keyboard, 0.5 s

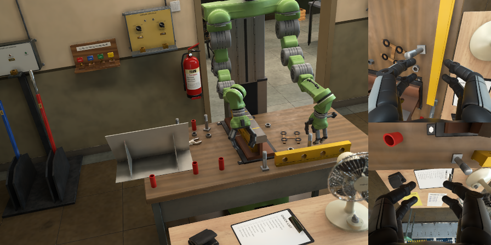R 180 925 1384, 6 94 -34, 99 0 17, 54, tips 18 -35 147, 18 35 147, -18 35 147, -18 -35 147. L 543 964 1462, -2 97 26, 19 26 -95, 56, tips 18 36 147, 18 -36 147, -18 -36 147, -18 36 147. Base. Camera 1099, -6 48 87, 99 12 0

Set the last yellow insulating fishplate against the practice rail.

R> x1 L> a11 f26 s5 i1 e2 j1 x1
